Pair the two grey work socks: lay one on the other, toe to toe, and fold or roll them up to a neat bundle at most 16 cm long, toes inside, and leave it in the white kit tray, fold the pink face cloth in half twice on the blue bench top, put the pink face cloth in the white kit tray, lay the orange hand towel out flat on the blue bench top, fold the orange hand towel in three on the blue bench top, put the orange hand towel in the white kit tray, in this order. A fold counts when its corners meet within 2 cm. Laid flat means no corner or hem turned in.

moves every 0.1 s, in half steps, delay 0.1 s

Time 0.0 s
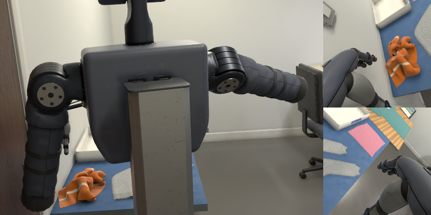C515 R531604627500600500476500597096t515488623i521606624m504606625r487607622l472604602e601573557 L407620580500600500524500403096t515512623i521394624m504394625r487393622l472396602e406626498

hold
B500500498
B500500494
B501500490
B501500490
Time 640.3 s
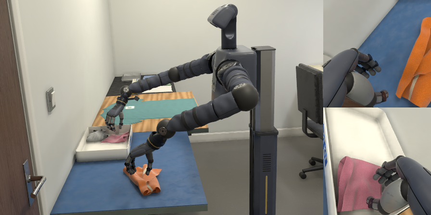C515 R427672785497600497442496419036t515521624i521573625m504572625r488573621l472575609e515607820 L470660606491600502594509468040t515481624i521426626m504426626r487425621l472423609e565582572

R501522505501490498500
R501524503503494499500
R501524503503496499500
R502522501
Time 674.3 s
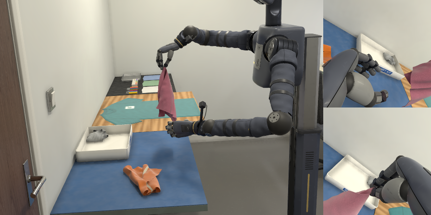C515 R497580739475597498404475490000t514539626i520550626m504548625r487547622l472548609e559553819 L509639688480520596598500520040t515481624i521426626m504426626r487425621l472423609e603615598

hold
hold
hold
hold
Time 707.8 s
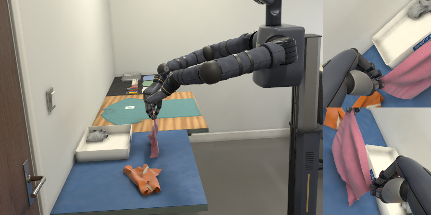C515 R484640761494600493435491425000t513540625i520550625m504548626r487547622l472548609e568578824 L485636703491600500599509492000t515460625i520448626m504452626r487453622l472451610e545571628

R543544502499500502500e522506518 L544544500500500500500
R541540501 L541540501501500503500
R540538503499500502500 L539538500
R538536502497500501500 L538536499501500503500
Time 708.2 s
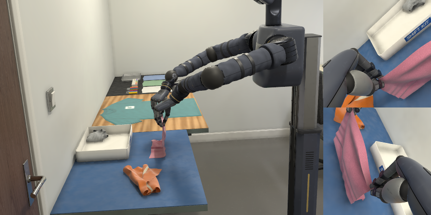C515 R493650761493600493435490425000t513540625i520550625m504548626r487547622l472548609e573580827 L495645704490599501599510492000t515460625i520448626m504452626r487453622l472451610e547577626

R538538502496500502500 L539536500
R538538502 L539536500501500503500
R538536502499500502500 L538538499
R537534501497500501500 L537536501499500502500e506520501
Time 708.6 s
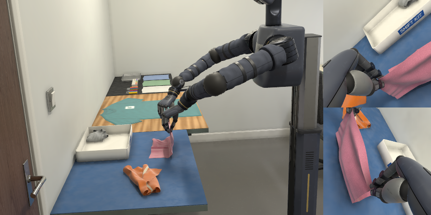C515 R502658761492599491435488425000t513540625i520550625m504548626r487547622l472548609e578583830 L503653704488599501599512492000t515460625i520448626m504452626r487453622l472451610e549584625

R532532500497500501500 L532530500498500503500
R518520501499500502500 L519516499
R506506501 L507506500
hold
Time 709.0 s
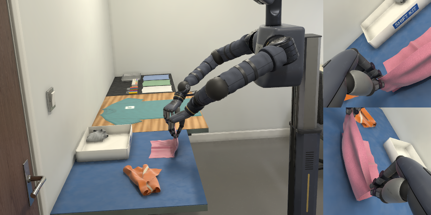C515 R507663761490599490435486425000t513540625i520550625m504548626r487547622l472548609e581584831 L509658704486599501599514492000t515460625i520448626m504452626r487453622l472451610e550586626

hold
hold
hold
R484502500505500496500 L481502501501500494500
R470504499509500493500 L463506499501500487500
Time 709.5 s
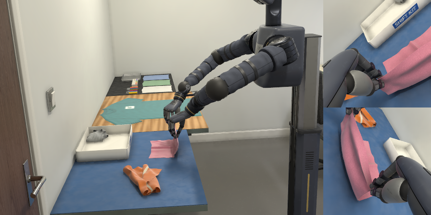C515 R507663761491599490435487425000t513540625i520550625m504548626r487547622l472548609e579584830 L508659704487599501599513492000t515460625i520448626m504452626r487453622l472451610e550586626

R463508499510500492500 L454514499500500484500
R462516498510500492500 L453520500498500483500
R463520499510500492500 L453524500498500483500e487492530
R465524500510500492500 L454528499499500481500
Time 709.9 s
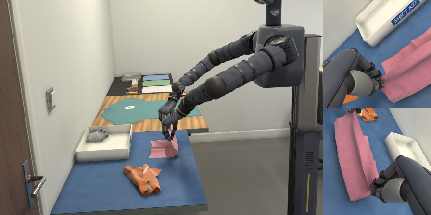C515 R499666761497600497435496424000t513540625i520550625m504548626r487547622l472548609e572586824 L499662704500600500600500492000t515460625i520448626m504452626r487453622l472451610e547584631

R466526499510500492500e461506459 L456532500498500480500
R466526499510500492500 L458532501499500481500
R468522500509500493500 L463528499500502484500
R475520499507500495500 L466524499498502487500
